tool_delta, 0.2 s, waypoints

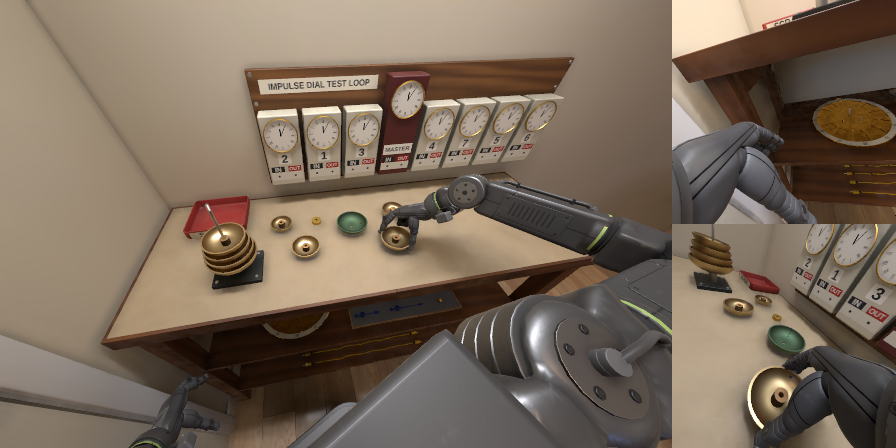R 159 437 396, -21 95 -22, -72 0 69, 74, tips 12 -4 105, 20 85 106, 5 80 105, -8 35 48, -18 34 44. L -274 608 78, 35 90 24, 60 -1 -80, 81, tips 13 10 103, 18 -89 104, 3 -89 105, -11 -90 102, -24 -88 86. Base. Head -33 44. Camera 1313, 0 70 72, 100 0 0

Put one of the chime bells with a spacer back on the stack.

R507501480500500500485t500518502i499492502m500489500r500500500l500500500 L500500500 B500500500
